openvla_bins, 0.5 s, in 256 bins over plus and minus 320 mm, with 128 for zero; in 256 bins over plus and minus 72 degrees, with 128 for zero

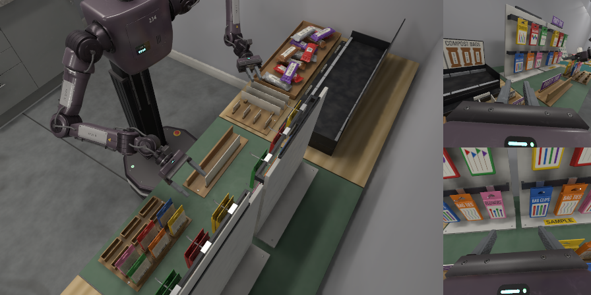R -95 127 1114, 76 65 5, -55 68 -49, 90. L 156 -314 1430, 28 81 -52, -96 23 -16, 26. Base. Camera 1153, 0 -59 -81

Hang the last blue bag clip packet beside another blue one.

82 147 135 128 128 128 209 128 128 128 128 128 128 60 128 128 128
